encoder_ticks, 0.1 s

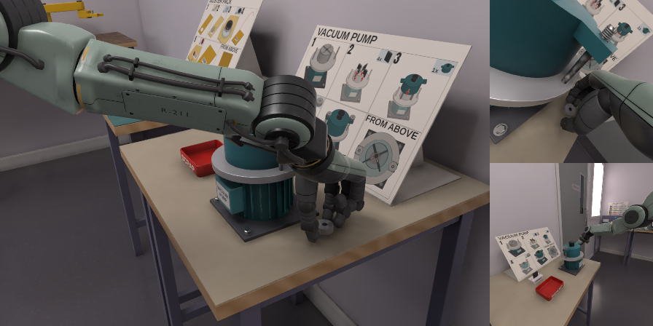R joints 32 41 36 34 -55 -64, 712 -273 20, 0 1 -100, 96 29 0, 39, tips 20 27 149, 31 85 150, 8 85 150, -13 48 80. Torso joints 737. Base. Camera 344 -696 405, 43 79 -44, 86 -50 -6
2415,2510,2453,2434,1420,1324,39,20,27,149,31,85,150,8,85,150,-13,48,80,737,0,0,2048

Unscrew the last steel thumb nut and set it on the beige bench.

2411,2497,2516,2413,1383,1367,39,20,27,149,31,84,150,8,85,150,-13,49,80,737,0,0,2048
